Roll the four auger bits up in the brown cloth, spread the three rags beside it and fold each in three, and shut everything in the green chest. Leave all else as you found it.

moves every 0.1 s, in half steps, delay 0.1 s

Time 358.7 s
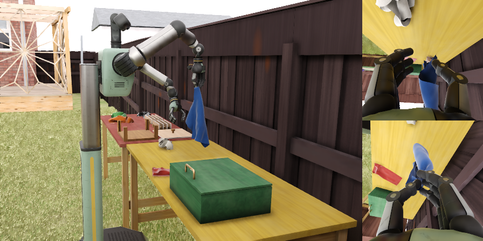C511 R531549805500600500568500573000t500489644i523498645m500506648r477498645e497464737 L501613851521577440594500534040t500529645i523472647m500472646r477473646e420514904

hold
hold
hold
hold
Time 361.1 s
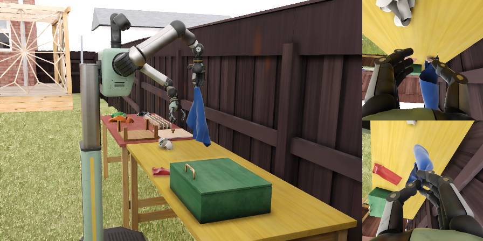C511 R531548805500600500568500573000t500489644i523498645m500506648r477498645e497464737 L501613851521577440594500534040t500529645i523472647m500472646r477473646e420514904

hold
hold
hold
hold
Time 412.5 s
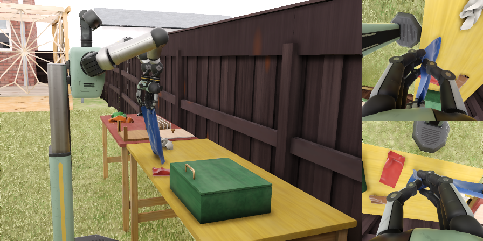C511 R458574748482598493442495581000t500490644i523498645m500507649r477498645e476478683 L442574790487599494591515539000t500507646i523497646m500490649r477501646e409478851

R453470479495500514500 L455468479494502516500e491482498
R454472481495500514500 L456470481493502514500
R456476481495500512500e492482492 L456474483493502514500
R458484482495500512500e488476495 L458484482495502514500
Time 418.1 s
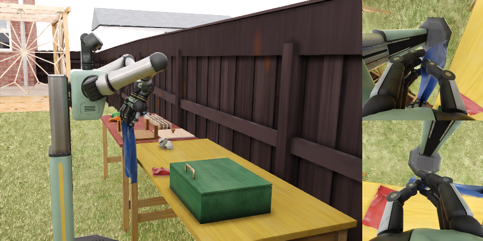C511 R431600736457589484444488582000t500490644i523498645m500507649r477498645e475510676 L415600779457589484583545531000t500507646i523497646m500490649r477501646e408511852

L498500499
hold
hold
hold
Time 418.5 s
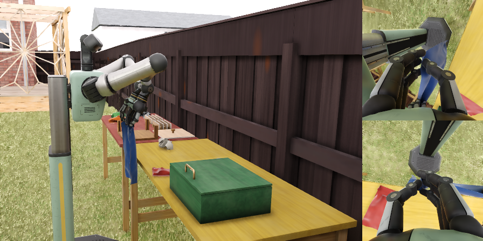C511 R431600736457589484444488582000t500490644i523498645m500507649r477498645e475510676 L415600779457589484583545531000t500507646i523497646m500490649r477501646e408511852

hold
R499530502 L498530499
R501562504 L500560500
R505576503499502498500 L505576503
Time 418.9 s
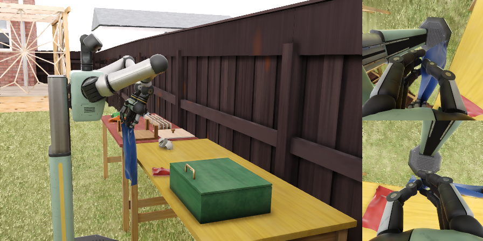C511 R431607737457589484444488582000t500490644i523498645m500507649r477498645e477515679 L415607778457589484583546531000t500507646i523497646m500490649r477501646e411515852

R507578502 L507578502
R507578502e513544526 L504578501e529544490
R506578500500502500500e511542526 L505578503e524542490
R509580502499502498500 L507580504e526546487
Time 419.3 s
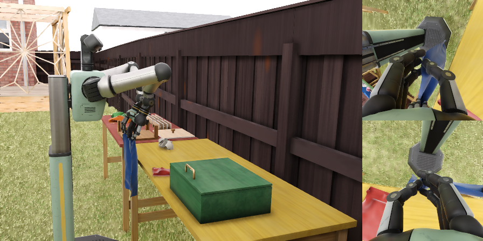C511 R433624738457589484445488583000t500490644i523498645m500507649r477498645e480524684 L417624779457589484583546531000t500507646i523497646m500490649r477501646e417525850

R514580505499504498500 L514580505
R521574509499504498500 L520574507
R527570507498506499500 L525568510
R532560510497506497500 L530560513
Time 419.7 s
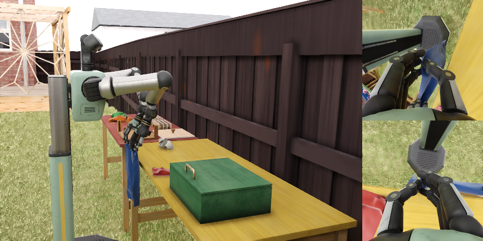C511 R437641739457589484448490585000t500490644i523498645m500507649r477498645e482535689 L422641781457589484583546531000t500507646i523497646m500490649r477501646e422535847

R535548514497508497500 L535550514
R541538514497508497500 L541540514
R545528515497508497500 L543528516
R548520516495510497500 L548518516
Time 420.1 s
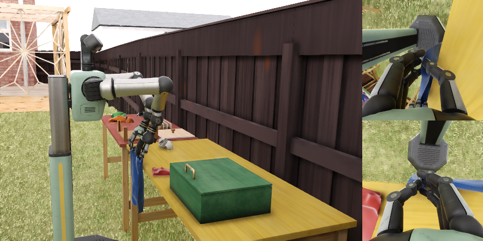C511 R447650743457589484453493588000t500490644i523498645m500507649r477498645e482540694 L431650784457589484583546531000t500507646i523497646m500490649r477501646e425540844

R550510518495512497500e496502524 L551510520
R553504519497512495500e494496524 L553506519501500496500
R553502519498510492500 L553502519502500493500e513490480
R553500519499510488500 L553500519502500491500
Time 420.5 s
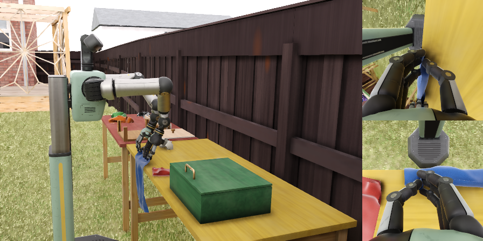C511 R458652747459590485460497592000t500490644i523498645m500507649r477498645e481540698 L442652788459590485584544531000t500507646i523497646m500490649r477501646e428540840

R553498519499510488500 L553498519504500491500
R553496519501508487500 L553498519504500491500
R553498519503504487500 L553498519505500488500
R553498519503500489500 L551498520505500488500
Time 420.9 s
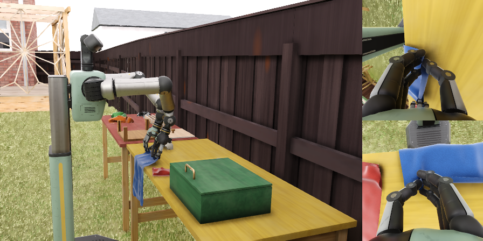C511 R470652751466593487465500594000t500490644i523498645m500507649r477498645e481539701 L455652793465593487587537533000t500507646i523497646m500490649r477501646e429539837

R553498521503500489500 L553498519503500489500
R553496519503500489500 L555498521503500489500e509512485
R548498516504500491500 L548498518503500489500e506516490
R530498511502500493500 L528498511502500493500
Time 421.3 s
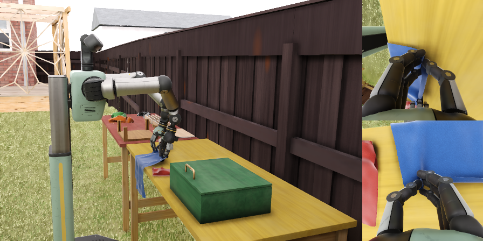C511 R482652756473596490465500594000t500490644i523498645m500507649r477498645e480539704 L467652797473596489590529533000t500507646i523497646m500490649r477501646e431540835

hold
hold
R498498499502500499500
hold
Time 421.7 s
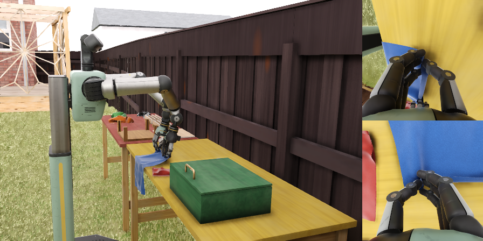C511 R483652756474596490465500594000t500490644i523498645m500507649r477498645e480539705 L468652798474596490590528533000t500507646i523497646m500490649r477501646e431540835

hold
hold
hold
R520498507501500496500 L519498509503500495500
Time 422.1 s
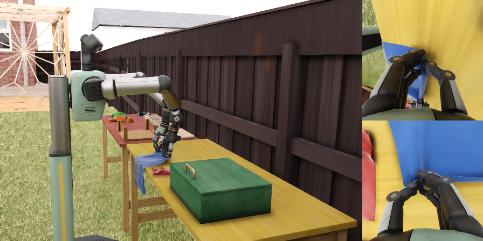C511 R483652756474596491465500594000t500490644i523498645m500507649r477498645e480539705 L468652798474596490590528533000t500507646i523497646m500490649r477501646e431540835

R543496516504500493500 L542498520506500490500
R553496519504500491500e497514519 L554498523506500490500
R552498517504500491500 L553498521504500491500
R550498518503500489500 L553496519503500489500e510514483
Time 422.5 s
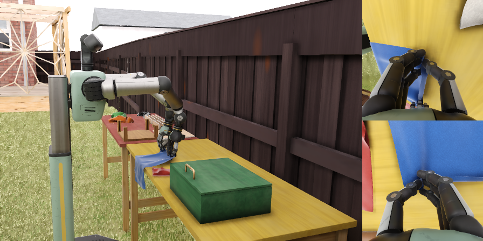C511 R494652760480598493466499594000t500490644i523498645m500507649r477498645e479541708 L479652802480598493592521534000t500507646i523497646m500490649r477501646e433540831

R552496517503500489500 L551496520505500488500e510522483
R553496519505500488500e493522527 L549498520505500488500e512518476
R553498519505500488500e492526525 L551498520503500489500e512512474
R550502516503500489500 L552498517503500489500
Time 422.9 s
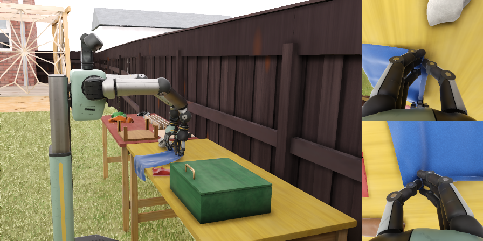C511 R506651765487599496466499594000t500490644i523498645m500507649r477498645e477543712 L491651807488599495593513535000t500507646i523497646m500490649r477501646e435542827

R550500518503500489500 L550500518506500490500
R546492517503500489500 L546494519504500491500e510526468
R534498512502500491500e485528529 L535498514502500491500
R518498506 L517498508
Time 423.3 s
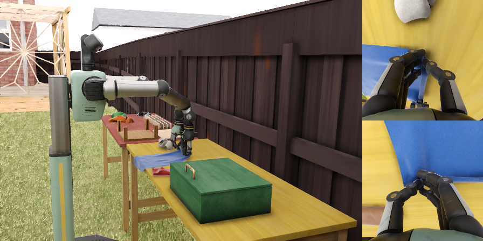C511 R517652769494600498466500594000t500490644i523498645m500507649r477498645e475547718 L501651810494600497593506535000t500507646i523497646m500490649r477501646e437546822

hold
L498498499
L498498499502500499500
hold
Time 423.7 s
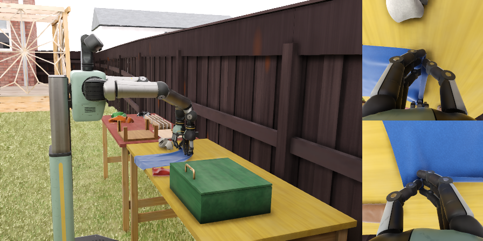C511 R518652769495600498466500594000t500490644i523498645m500507649r477498645e475548719 L502651811495600498594505535000t500507646i523497646m500490649r477501646e437547821

L496498499
hold
R496498499
hold
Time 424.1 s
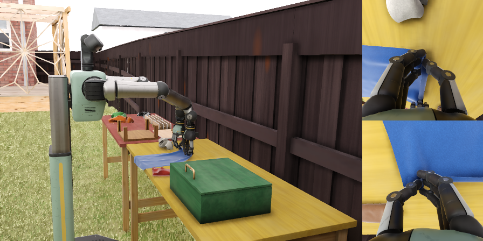C511 R518652769495600498466500594000t500490644i523498645m500507649r477498645e475548719 L502651811495600499594505535000t500507646i523497646m500490649r477501646e437547821

L496498499
R495498497 L494498500
hold
hold
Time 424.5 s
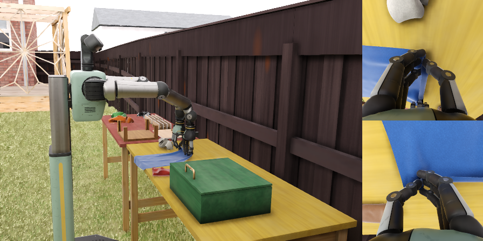C511 R517652769495600498466500594000t500490644i523498645m500507649r477498645e475548719 L502651811495600499594505535000t500507646i523497646m500490649r477501646e437546822

hold
hold
B504500500
B514500500
B525500500
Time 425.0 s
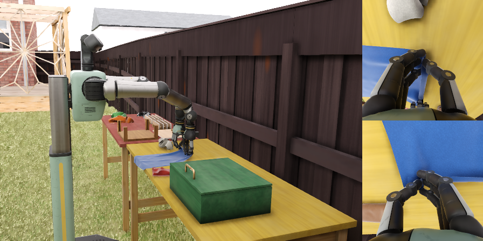C511 R520651770495600498466500594000t500490644i523498645m500507649r477498645e477548719 L504650812496600499594505535000t500507646i523497646m500490649r477501646e439547823

B534500500
R504506501 B539500500
B540500500
B535500500
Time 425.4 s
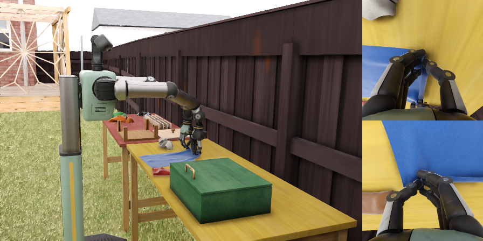C511 R537652776494600498466500594000t500490644i523498645m500507649r477498645e491548725 L521652818495600498594505535000t500507646i523497646m500490649r477501646e454547828

B528500501
B517500501
hold
hold
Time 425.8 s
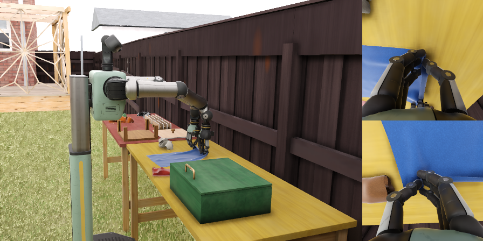C511 R542652779495600498466500594000t500490644i523498645m500507649r477498645e500547727 L527651820495600498594505535000t500507646i523497646m500490649r477501646e461546832

hold
hold
hold
hold
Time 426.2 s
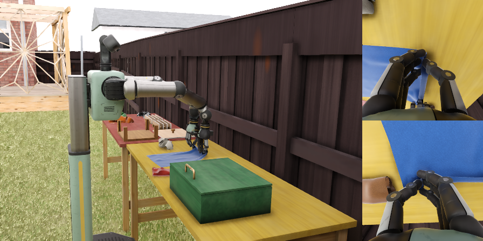C511 R542652778495600498465500594000t500490644i523498645m500507649r477498645e499548728 L526651820495600499593505535000t500507646i523497646m500490649r477501646e461546831

hold
hold
R495496497
hold
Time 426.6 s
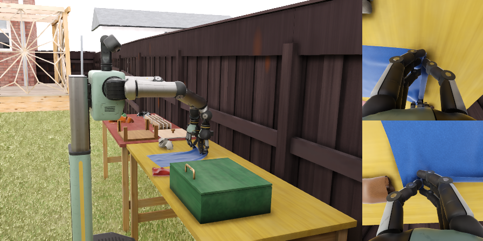C511 R542652778495600498465500594000t500490644i523498645m500507649r477498645e499548728 L526651820495600499594505535000t500507646i523497646m500490649r477501646e461546831

hold
R499500496 L500500500
R502498493t500502499i500503501m500495497r500504501 Lt500494496i500499500m500507497r500498500
R504498493t500493500i500515502m500506498r500515502 L500498500t500506498i500489501m500496498r500486501
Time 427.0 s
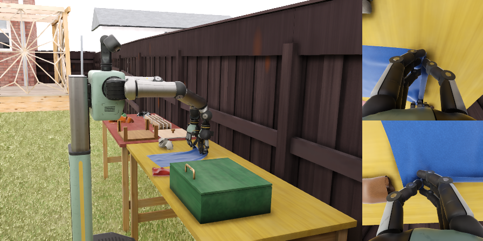C511 R542652778495600498465500594000t500490644i523498645m500507649r477498645e499548728 L527651820495600498594505535000t500507646i523497646m500490649r477501646e462547831

R504498493t500485501i500520502m500512498r500520501 L501496502t500517499i500481501m500487498r500481500
R502498493t500483501i500523501m500514499r500523501 L500498500t500520499i500481500m500486498r500477500
R502496493t500488501m500515500 L500498500t500516500i500486500m500487499r500484500
R500498494i500511500r500511500 Lm500493500r500490500
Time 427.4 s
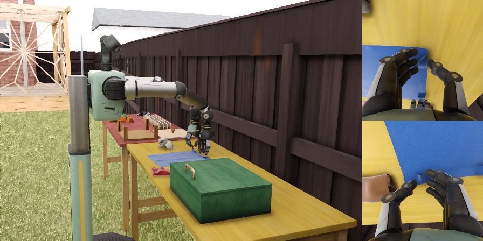C511 R544652777495600498466500594029t500475645i523522646m500522647r477522647e499548728 L528651821495600499594505535030t500525645i523477646m500477646r477478646e462547829

Rt500497500i500505500r500505500
Rm500502500 Lr500498500
hold
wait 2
R495496497500484500500t500503500i500497500m500497500r500497500 L495498497t500498500i500502500m500503500r500502500
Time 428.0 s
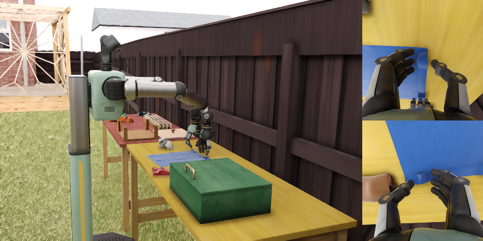C511 R544652777495600498466500594035t500473645i523525647m500525647r477525647e499548728 L528651821495600499594505535035t500527645i523475646m500475647r477475646e462547829

R493494498502470499500t500507500i500494500m500493500r500494500e499506502 L492500494t500494500i500506500m500506500r500505500
R494494500502464499500t500510500i500491500m500490500r500491500 L492498492499498498500t500491500i500509500m500509500r500509500
R493496498502464499500t500505500i500495500m500495500r500495500 L492498492t500493500i500505500m500505500r500506500
R492496500502464499500t500505500i500495500m500495500r500495500 L492500492501498498500i500505500m500505500r500504500
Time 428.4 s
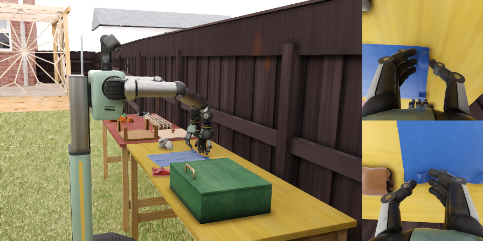C511 R544651777495600498443499582020t500480645i523518647m500518647r477518647e500547727 L527651819496600498593504536021t500520645i523482646m500482647r477482646e461546831

R493496498502464499500i500499500m500499500r500499500e501502502 L492500492502498499500i500501500m500501500r500501500
R492498500502464499500t500506498i500498499m500497499r500498499 L492498492500498500500t500497499i500502500m500502500r500501500
R492498500502464499500t500502500i500498500m500498500r500498500 L492498492t500499500
R492498500502464499500t500502500m500498500e499502504 L492498494499498498500t500501500i500500501m500501500r500499500
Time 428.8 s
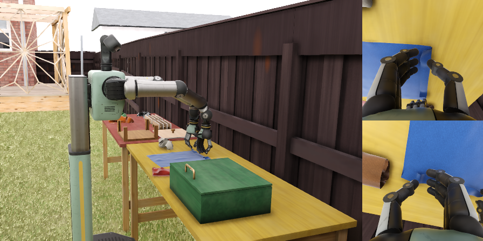C511 R543651777496600499423498564013t500484644i523516646m500515646r477516646e500546726 L526652818496600499593504537017t500518644i523483646m500484647r477483646e461546832

R491498498500464500500t500500501i500500501r500500501e498510507 L492498494t500497500i500501500m500502500r500501500
R491500498500466500500t500501500 L492498494502498499500t500500501m500501500
R494500500502464499500t500499500i500499500r500499500 L492500492502498499500t500500501r500499500
R494500500502464499500 L492498492499498498500t500497499i500503499m500502499r500502500
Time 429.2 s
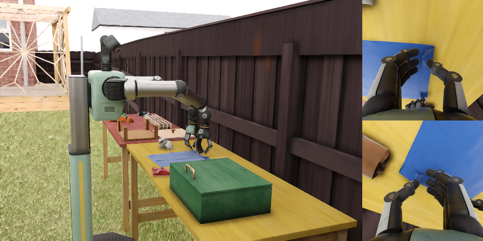C511 R542651778496600499409497541012t500484645i523516647m500514647r477516647e500546726 L525652816497600499592503539015t500518645i523484647m500485647r477483646e460546833

R491502498502464499500e501510502 L492498492499498498500t500499500i500501500m500501500r500501500
R490502501502464499500 L494500491t500498499r500499500
R491504498502464499500 L494502491500498500500t500496499i500501500m500502500r500501500
R494502500499464498500 L496502491t500493498i500503499m500503499r500503499
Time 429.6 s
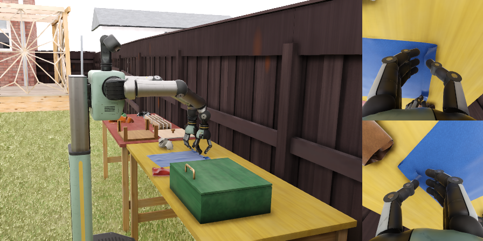C511 R540652778497600499401497515013t500483645i523515647m500514647r477515647e501545725 L524652815498600499592502540012t500516644i523485646m500486646r477483646e460546834

R494504500499464498500t500501500e496514507 L496502491501498498500m500503499
R492504500502464499500 L497502490t500503501i500499500m500498500r500501500
R491504498502466499500 L499502490500500500500r500500501
R494502500500464500500 L503504487t500505502i500498501
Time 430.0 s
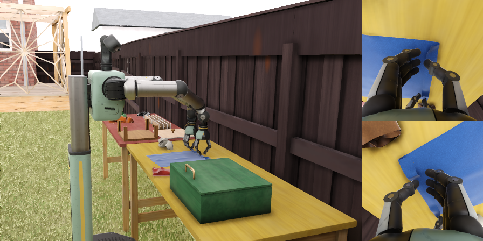C511 R539653778498600499401498488013t500484645i523515647m500514647r477515647e501546724 L524653813499600499591501541010t500514644i523486646m500487646r477486646e460546834

R494504500500464500500e496514509 L502506485
R494504502502464499500 L502506485
R495506497502468499500 L503506489
R497508497499480498500e496512507 L500508492
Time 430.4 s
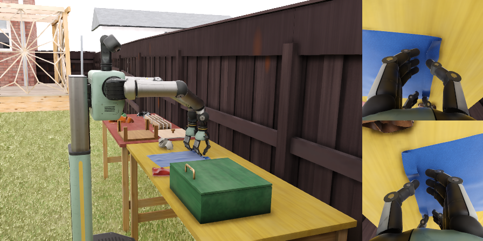C511 R539655778498600500407498462012t500484645i523515647m500514647r477515647e501546724 L525655810498600499591502541013t500516645i523485647m500485646r477486647e462548830

R498512499e496526509 L497510497
R496514501500498500500 L498512501
R496512499 L498512501
R498506499
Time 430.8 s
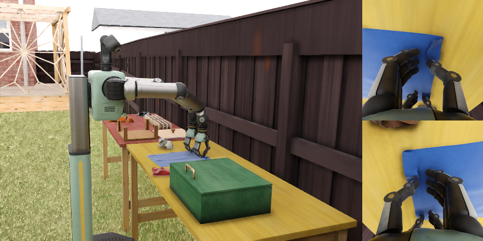C511 R539658779498600499409498459012t500484645i523515647m500514647r477515647e501550725 L525658810498600499591502540013t500516645i523485647m500485646r477486647e462550829

L496500499
hold
hold
hold
hold
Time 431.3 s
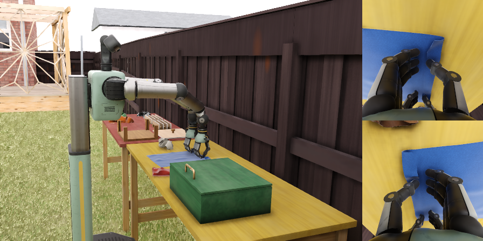C511 R539658779499600499409498459012t500484645i523515647m500514647r477515647e501550725 L525658810498600499591502540013t500516645i523485647m500485646r477486647e462550829

hold
R498498499
hold
R498498499
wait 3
L498500499
R498500499 L498502499
R498502499
R498502499 L496500501
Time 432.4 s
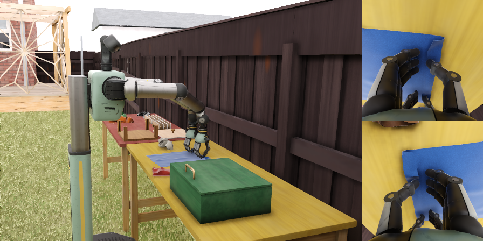C511 R539658779499600499409498459012t500484645i523515647m500514647r477515647e500550725 L525658810498600499591502540013t500516645i523485647m500485646r477486647e462551829

R498500499 L496500501
R498500499
L498500499
hold
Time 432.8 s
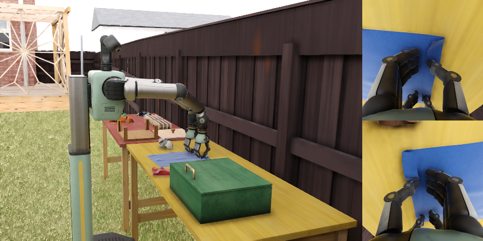C511 R539659779499600499409498459012t500484645i523515647m500514647r477515647e500551725 L525659810498600499591502540013t500516645i523485647m500485646r477486647e462551829

hold
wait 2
R497500497
L498500499
R496502499 L498502499
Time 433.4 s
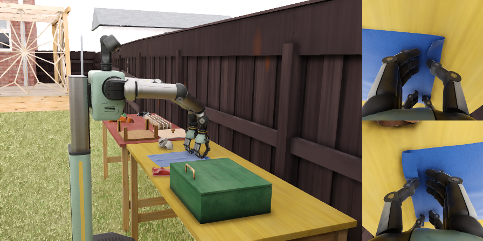C511 R539659778499600499409498459012t500484645i523515647m500514647r477515647e500551725 L525659810499600499591502541013t500516645i523485647m500485646r477486647e462551829

L496502499
R498502499
hold
Rt500499500
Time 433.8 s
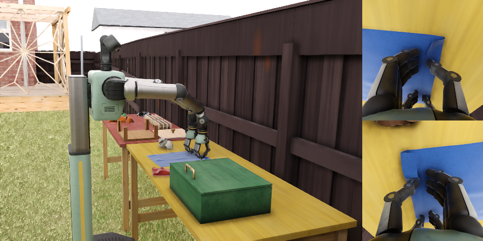C511 R539660779499600499409499459012t500485644i523515647m500514647r477515647e500551725 L525659810499600499591501540013t500516645i523485647m500485646r477486647e462551829

hold
Lt500501500
Rt500499501
R498500499t500494501i500503500m500504500r500503500 L498502501t500505500i500497500m500497500r500496500
R500500500t500490501i500507500m500507500r500507500 L501502502t500509500i500494500m500493500r500493500
R502502501t500485501i500510500m500510500r500510500 L502502501t500515500i500490500m500490500r500490500
R504502501t500481500i500512500m500512500r500512500 L502502501t500519500i500489500m500489500r500489500
R504500499t500478499i500512500m500512500r500512500 L502502501t500521499i500488500m500488500r500488500
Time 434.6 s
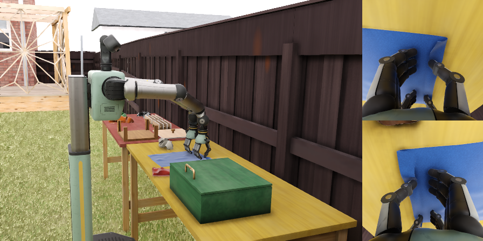C511 R540660779499600499409499459031t500474645i523524647m500523647r477524647e500552727 L526659810499600499591502540032t500526644i523477647m500477646r477477647e462552828

R502500499t500476499i500512500m500512500r500512500 L503502503t500522499i500488500m500488500r500488500
R502502501t500477498i500512500m500512500r500512500 L502502501t500522498i500487500m500488500r500487500
R502500501t500482498i500510500m500509500r500511500 L501502502t500515499i500489500r500487500
R500500500i500508500m500508500r500509500 L501500504i500490500r500488500
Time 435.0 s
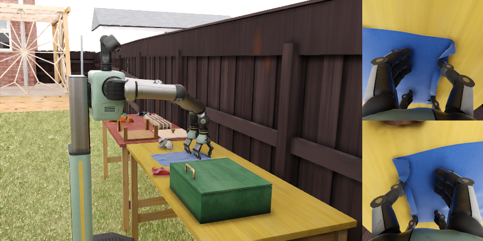C511 R541660780499600499409498459069t500450643i523536647m500537647r477536647e499552728 L528659811498600499591502540065t500546643i523464646m500463646r477464646e463553826

R502500499t500503501i500506500m500505500r500507500 L501500504t500505501i500492500r500491500
R502500501i500498500m500498500r500498500 L501502502i500498500m500501500r500498500
R502500501t500512502i500494500m500494500r500494500 L501502502t500492502i500504500m500503500r500504500
R502502501t500511501i500492500m500493500r500492500 L502500501t500487501i500507500m500505500r500508500
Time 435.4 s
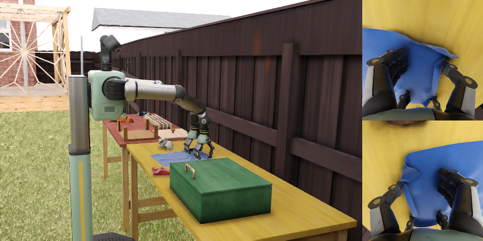C511 R542660780498600499409498459068t500452644i523538647m500538647r477538647e498553730 L528659811498600499591502541071t500549644i523460646m500462646r477459646e463553825

R502502501 L504502501i500507500
R501502502t500507500i500495500m500495500r500494500 L504502499
R499504502i500496500m500495500 L501500498t500493500i500504500m500504500r500505500
R497504503i500496500r500496500 L501500498t500495500
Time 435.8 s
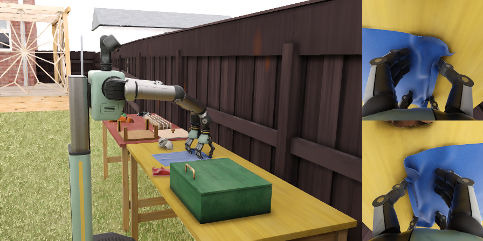C511 R544660780499600499409498460054t500461645i523532647m500532647r477532647e497554731 L530659812499600499591501541057t500540644i523466646m500466646r477465646e463554824

R497504505i500496500m500496500r500497500 L503498497t500497500i500503500
Rr500497500 Lm500502500
Rm500497500 L500498494i500502500m500502500r500502500
Ri500498500r500498500 Li500502500
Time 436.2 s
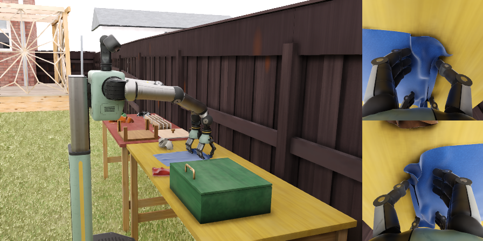C511 R546660780499600499408499460048t500462645i523528647m500528647r477528647e496555733 L530659813498600499591502541051t500537644i523469647m500469646r477469646e463554823

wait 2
R487500505 L498494492t500497500i500503500m500503500r500502500
R487496505t500502500i500502500m500502500r500502500 L498490492t500495500m500504500r500503500
R487490505t500503500i500505500m500504500r500504500 L498484492i500503500r500503500
R486486504m500505500r500505500 L498480492i500503500r500503500
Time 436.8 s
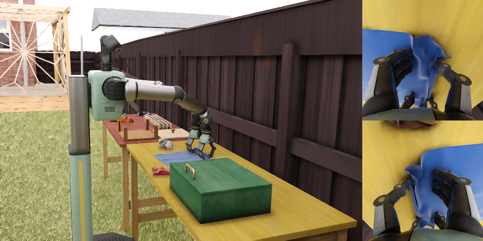C511 R546659780499600499408499460048t500463645i523529647m500529647r477529647e497554732 L531658813498600499591502541045t500534644i523472647m500472646r477471646e463553823

R486482504 L498476492m500502500
R486478504i500502500 L497474495r500502500
R486476504 L498474494t500502500i500494500m500494500r500494500
R488476503 L499476496
